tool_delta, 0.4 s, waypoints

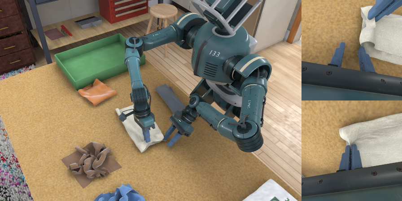R -9 959 772, 15 95 -28, -44 32 84, 2. L 82 980 779, -59 71 -38, -46 9 88, 32. Base. Camera 999, 0 69 73, 100 -1 0

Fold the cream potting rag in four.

R500498502498500500501 L500499500 B500500500
